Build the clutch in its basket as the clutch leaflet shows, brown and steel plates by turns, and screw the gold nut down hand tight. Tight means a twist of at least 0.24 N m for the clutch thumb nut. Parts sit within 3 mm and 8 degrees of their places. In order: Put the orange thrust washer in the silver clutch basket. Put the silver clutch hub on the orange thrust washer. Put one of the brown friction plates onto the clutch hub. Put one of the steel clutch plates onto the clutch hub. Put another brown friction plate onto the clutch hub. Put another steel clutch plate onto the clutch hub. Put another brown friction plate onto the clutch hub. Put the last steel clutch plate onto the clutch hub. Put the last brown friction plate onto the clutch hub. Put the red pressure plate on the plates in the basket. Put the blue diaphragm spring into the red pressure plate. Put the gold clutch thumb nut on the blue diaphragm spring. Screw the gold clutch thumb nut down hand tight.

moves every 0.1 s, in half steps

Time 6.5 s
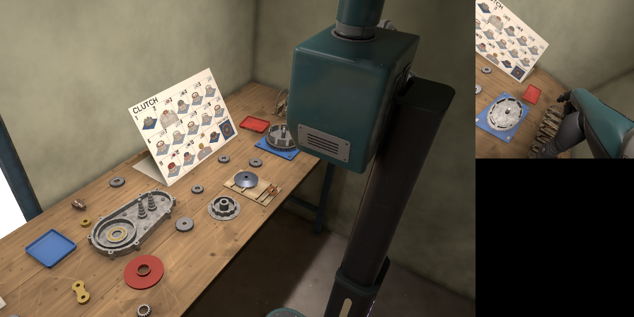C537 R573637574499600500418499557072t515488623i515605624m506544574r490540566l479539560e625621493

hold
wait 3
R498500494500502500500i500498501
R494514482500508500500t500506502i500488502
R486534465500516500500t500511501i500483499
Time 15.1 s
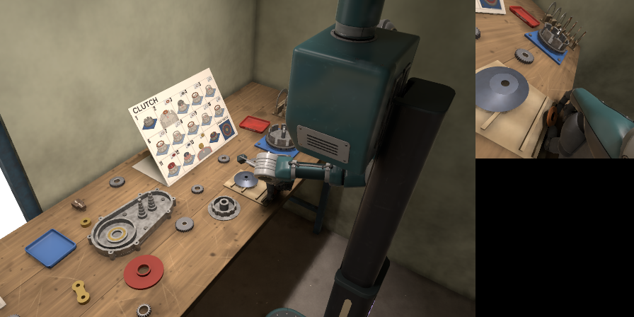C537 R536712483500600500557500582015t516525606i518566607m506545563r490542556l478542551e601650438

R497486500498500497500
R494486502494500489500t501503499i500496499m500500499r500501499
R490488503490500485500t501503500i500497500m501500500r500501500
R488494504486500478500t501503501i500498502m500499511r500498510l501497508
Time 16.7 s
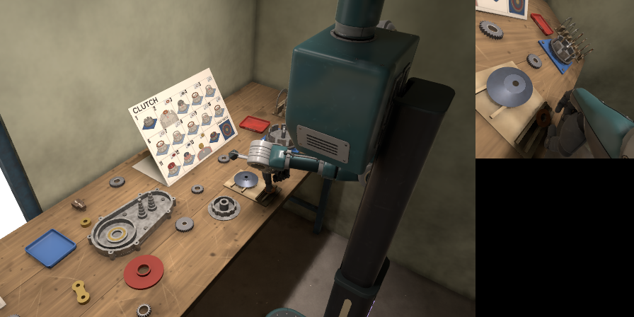C537 R534704484515599492540502592016t517526607i517569608m506544574r490540566l479539559e598651443

R500488497500480503500t500498499
hold
hold
R498500497500500500500
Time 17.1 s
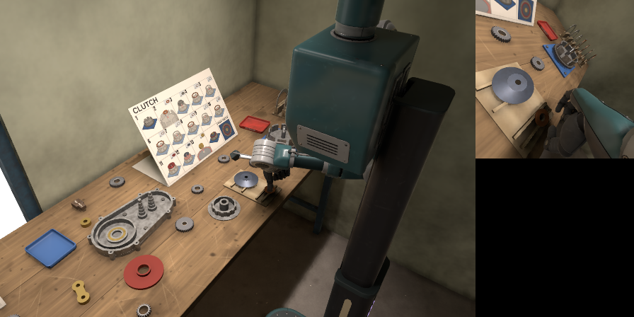C537 R534703484514599493534502594017t517525606i517569608m506544574r490540566l479539559e601650445

Rt500499502i499502503m500500502
Rt501492511i500511512m499502516
Rt502479517i501525517m498515536
Rt499469514i505531512m499546546
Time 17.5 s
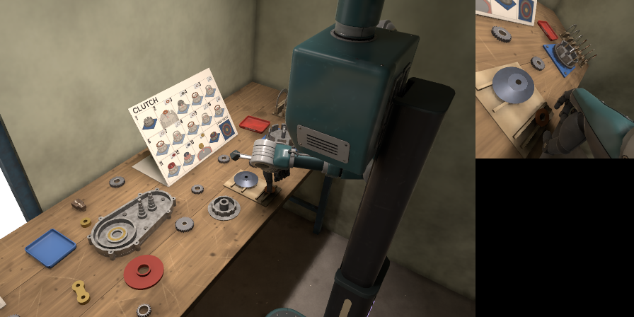C537 R534703484514599493534502594044t519511621i517589624m505550602r490540566l479539559e601650445

Rt500472506i506521504m501558533
Rt498484500i505508499m502542513
Rt498493499i503503499m502523501
hold
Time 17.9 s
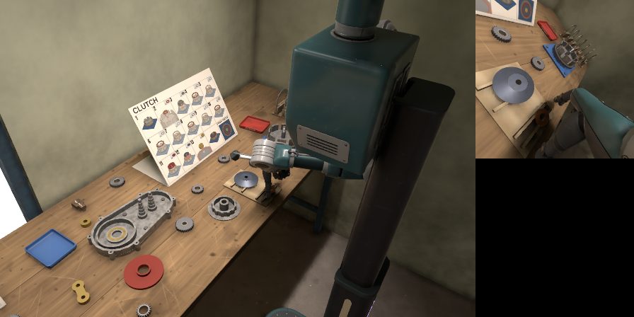C537 R534703484514599493534502594096t516488623i523602626m507603625r490540566l479539559e601650445

Rm500505500
Rt499501500i500501500m500499500
R500500500500494500500t499507501i500495500m500492500
R500500500500486503500t500512501i500489500m500488500
R499500498500476503500t500515501i500489500m500488500
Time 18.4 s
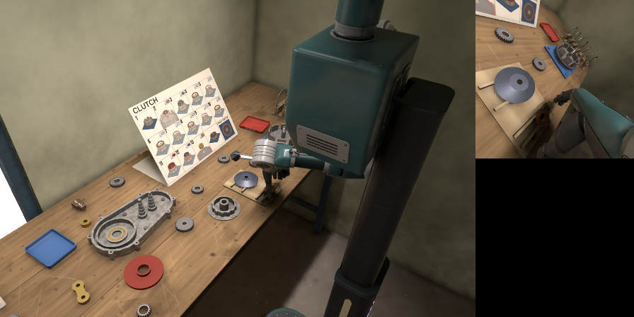C537 R534703484514599493530502595088t515494624i523597626m507598625r490540566l479539559e602650446

R499500498500468503500t500513500i500490499m500488500e536486530
R497498500498464504500t500513500i500489500m500488500
R497498500499464506500t500507500i500488500m500488500
R499500498499464506500t500506500i500494500m500495500
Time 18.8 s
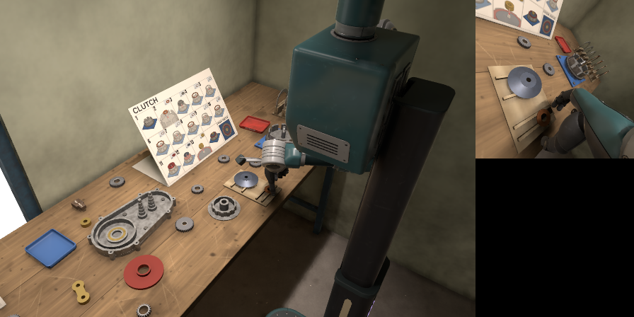C537 R534703485513599496506503600058t515510624i523582625m507583625r490540566l479539559e610647452

R499500498499462506500t500504500i500496500m500495500
R497500500498462504500t500504500
R497500500498462504500t500504500i500497500
R497500500499462506500t500499500i500499500e537470550
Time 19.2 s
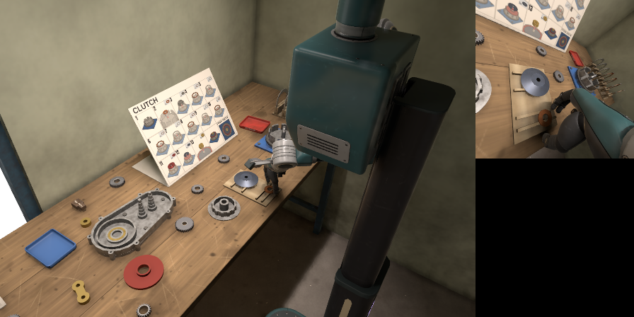C537 R533703485510599499478504598049t515515624i523578625m506579625r490540566l479539559e617642459

R497500500498462507500t500501500
R497498500498462507500
R497500500498462504500
R497500500498462504500
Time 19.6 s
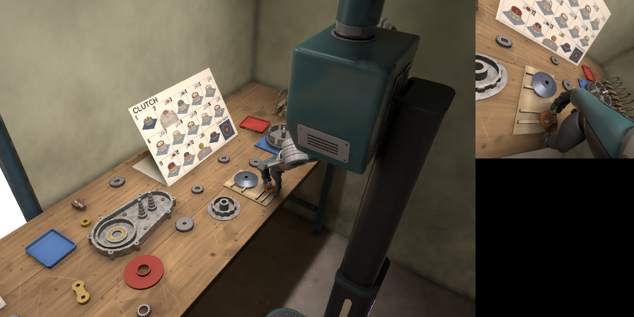C537 R533703485507600500452503588048t515515624i523578625m506578625r490540566l479539559e624635469

R497500500499464506500
R498500501499464506500
R498500501499462506500
R497500500497462505500
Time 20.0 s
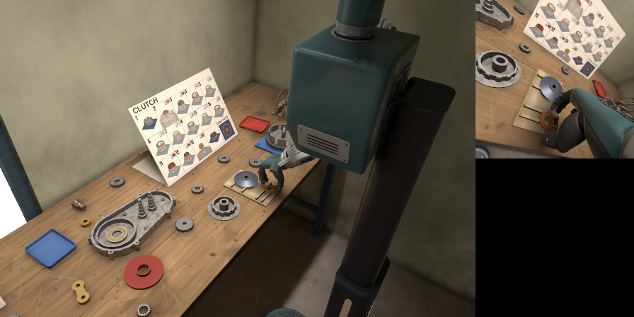C537 R532703486503600501430501572048t515515624i523578625m507578625r490540566l479539559e627628479

R499500498497464505500e507458558
R497498500499468506500
R498498501500476503500
R497500500500486503500
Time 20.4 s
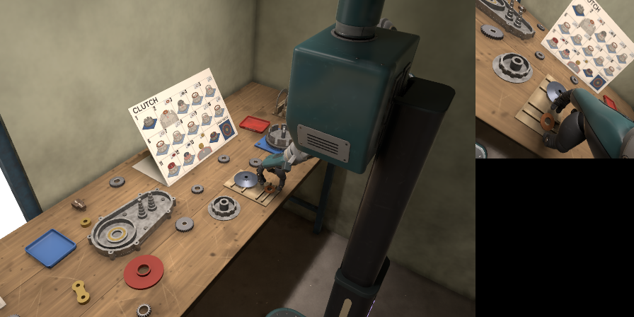C537 R532703486500600500416500554048t515515624i523578625m506578625r490540566l479539559e628622488

hold
R500500497500498500500
hold
hold
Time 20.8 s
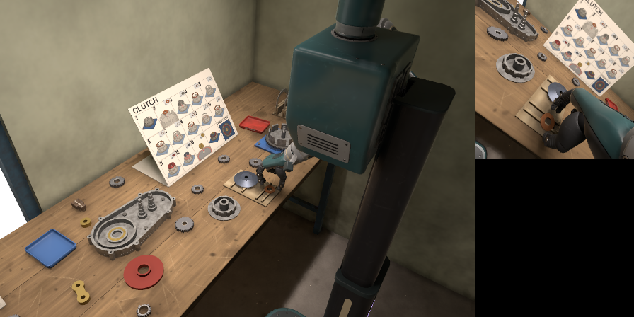C537 R532703486500600500414500551048t515515624i523578625m506578625r490540566l479539559e628621489

R498504501
R498508501
R497510500
R499510498
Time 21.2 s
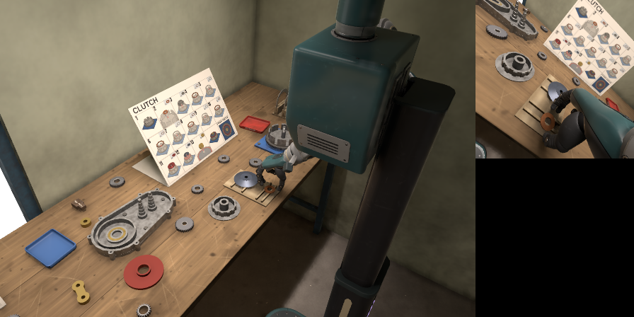C537 R532704486500600500414500552048t515515624i523578625m506578625r490540566l479539559e628621489

R499512498
R500512497
R499512498
R499512498
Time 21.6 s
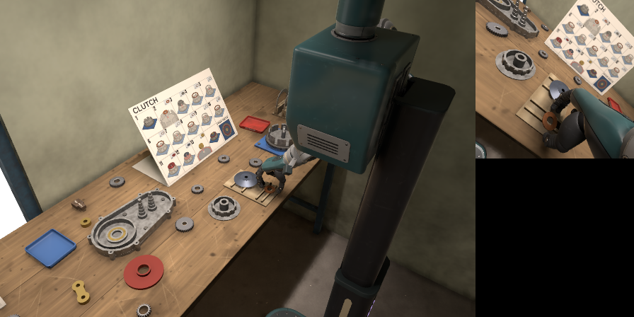C537 R532707486500600500414500551048t515515624i523578625m506578625r490540566l479539559e627623488

R499512498
R500512497
R500510497
R500500497
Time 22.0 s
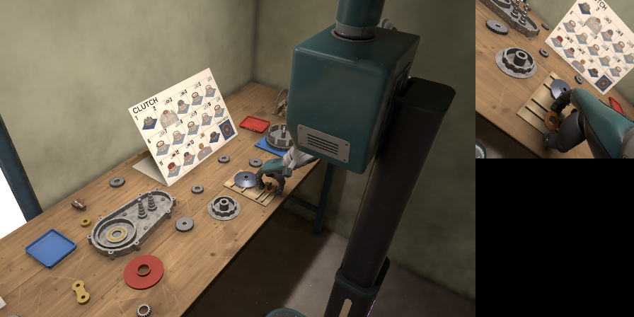C537 R532709487499600500414499551047t515515624i523577625m506578625r490540566l479539559e627624487

Ri501501500
R499500498
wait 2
Rm500501500
hold
R497498500
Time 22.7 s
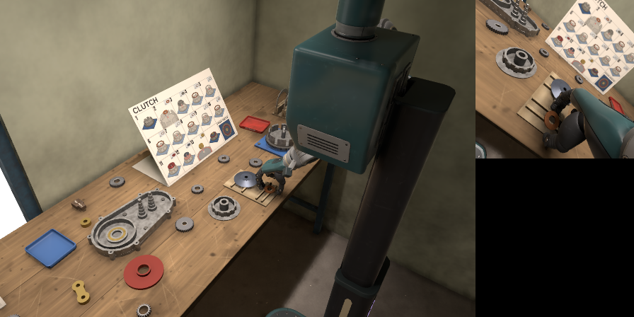C537 R532709486500600500414500552048t515515624i524578625m506578625r490540566l479539559e627624487

R494496502
R491496505
R489496506
R492498503
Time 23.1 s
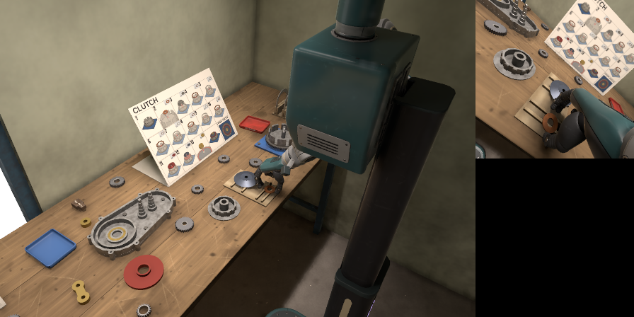C537 R530708488500600500414500551048t515515624i524578625m506579625r490540566l479539559e626624488

hold
R502500496
R505500493t500502500i500498500m500498500
R505500493t500508500i500492500m500492500
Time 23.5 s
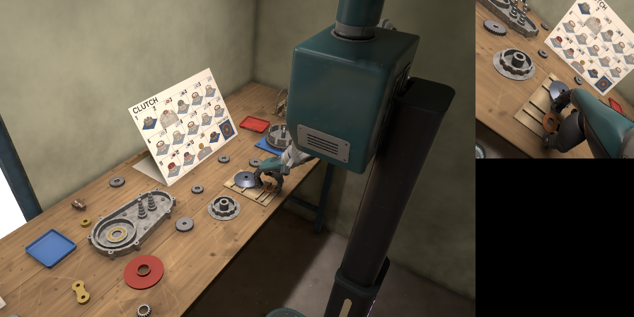C537 R531708487500600500414500551048t515516624i524578625m506578625r490540566l479539559e626624488

Rt500501500i500499500m500498500
Rt500506500i499498500m500498500r500500499l500500499
Rt500502500i500497500m500497500r500501500l500500501
Rt500504500i500495500m500495500r500500501
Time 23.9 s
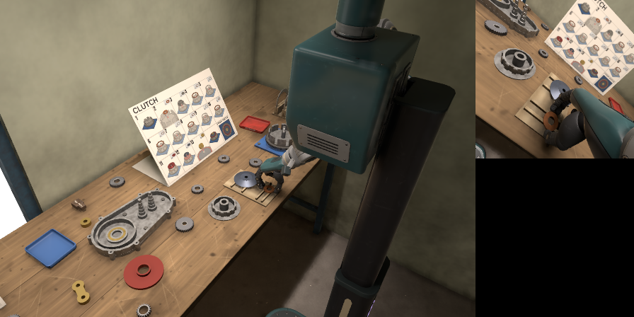C537 R531708487500600500414500551037t515521624i524573625m506574625r490540565l479539559e627624488

Rt500504500i500495500m500495500r500500501l500500501
Rt500502500i499500500m499500500
Rt500506499i499498500m500499500r500500498l500501498
Rm500499499r500500497l501500497
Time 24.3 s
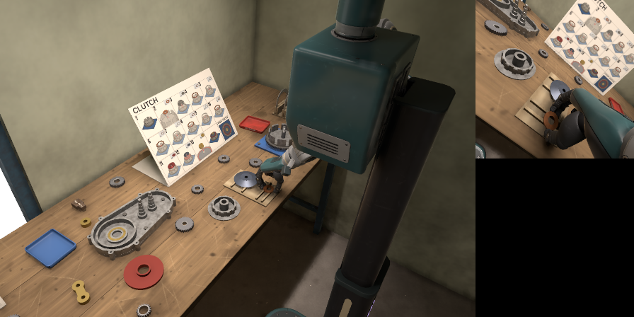C537 R531708487500600500414500551033t515523625i523572626m506570625r490540566l478539560e627624488

Rt500507499i500495499m500497499r500500497l501500497
Rr500500497l501500497
Rr500500497
Rt501506499r500500497l500500498
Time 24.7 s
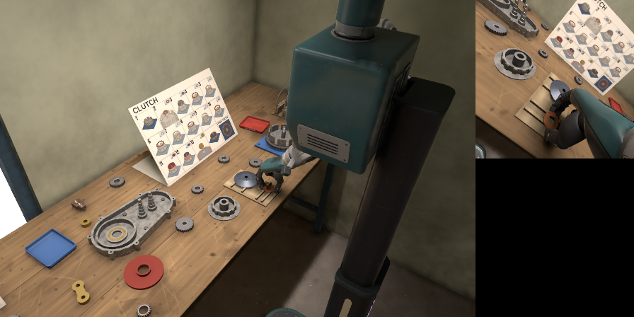C537 R531708487500600500414500551032t515523624i524571625m506570625r490540562l479539556e627624488

Rr500500497l500501498
hold
R500496497
R499490498r500501499l500501499
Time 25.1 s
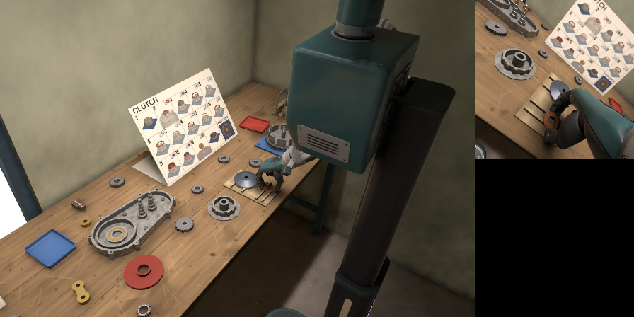C537 R531707487500600500414500551032t515523624i524571625m506569625r490540559l479540554e627624488

R498480501500502500500
R497470502
R492450509500508500500r500501499
R484430518500514500500
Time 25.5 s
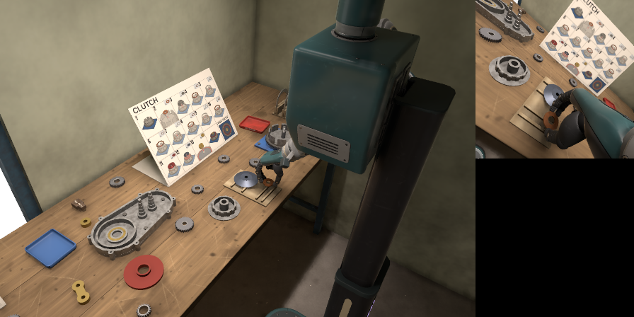C537 R530699489499600500417500555032t515523624i524571625m506569625r490541558l478541553e627621490

R475422530500520500500
R466426544502524499500
R454448561502526499500e464514523
R444474572500528500500e451528518
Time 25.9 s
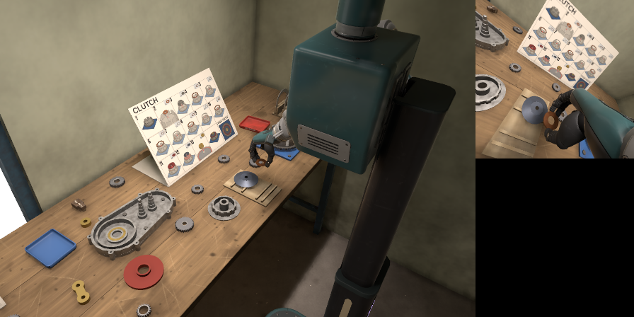C537 R522686499500600500427499569032t515523624i524571625m506569625r490542558l478541553e624622494

R448492566500524500500
R460498552500518500500
R478498527502510499500
R493498508
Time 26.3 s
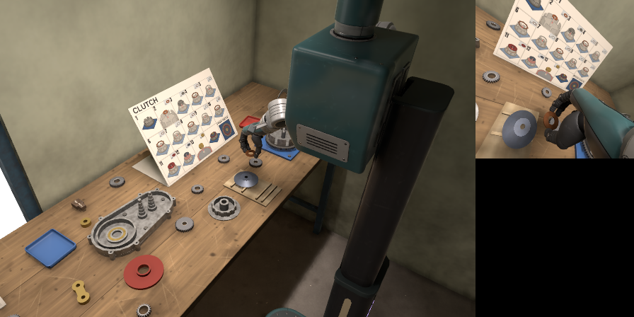C537 R515686509500600500435500576032t515523624i524571625m506569625r490542558l478541553e615627495

hold
Rt502507499
hold
B503495495
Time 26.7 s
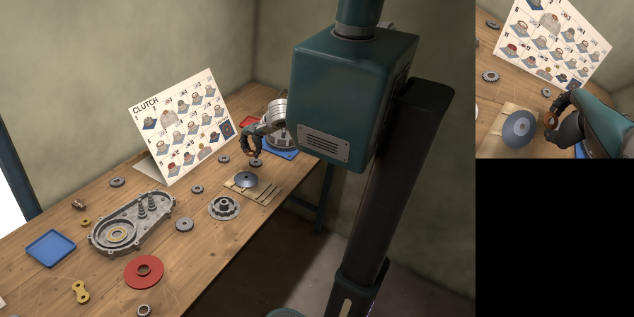C537 R515686509500600500435500576032t516524625i524571625m506569625r490542558l478541553e615628495

B509486486
B516475475
B521466465
R499502506498500501500 B525459458
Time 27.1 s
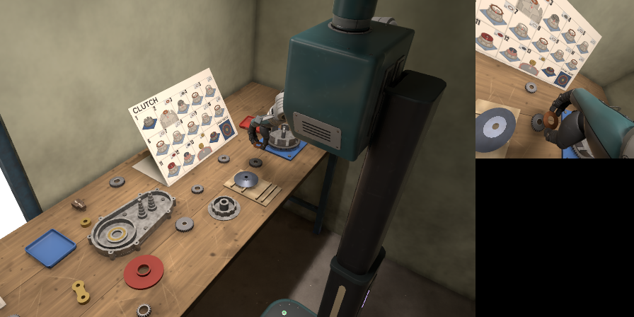C537 R525686525500600500442500581032t516524625i524571625m506569625r490542558l478541553e621627502

B528455455
B528455454
B526457456
B523462461
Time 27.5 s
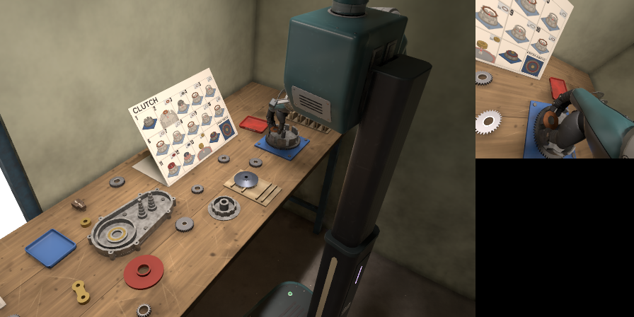C537 R542686551500600500453500588032t516524625i524571625m506569625r490542558l478541553e635627515

B519470470
B513480479
B506491490
hold
